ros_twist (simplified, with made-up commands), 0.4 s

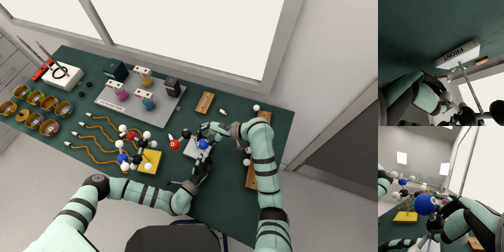R 456 -129 150, -19 65 -73, 70 61 36, 31, tips 13 17 104, 18 62 105, 4 60 105. L 413 -124 85, 80 -30 52, -23 65 73, 19, tips 12 -23 104, 19 -55 105, 4 -54 106. Base. Camera 148 -155 850, 46 10 -88, -2 -99 -13

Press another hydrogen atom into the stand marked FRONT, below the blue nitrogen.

right_twist: {linear: {x: -0.001, y: 0.000, z: -0.003}, angular: {x: 0.00, y: 0.00, z: 0.00}}
right_gripper: {position: 0.016}
right_thumb: {thumb_x: 0.002, thumb_y: 0.004, thumb_z: -0.002}
right_index: {index_x: -0.001, index_y: -0.005, index_z: -0.002}
right_middle: {middle_x: 0.000, middle_y: -0.003, middle_z: -0.001}
left_twist: {linear: {x: 0.004, y: 0.002, z: 0.007}, angular: {x: 0.00, y: 0.01, z: 0.00}}
left_gripper: {position: 0.005}
left_thumb: {thumb_x: 0.002, thumb_y: -0.006, thumb_z: -0.002}
left_index: {index_x: 0.000, index_y: 0.004, index_z: -0.001}
left_middle: {middle_x: 0.000, middle_y: 0.003, middle_z: -0.002}
cmd_vel: {linear: {x: 0.000, y: 0.000}, angular: {z: 0.000}}
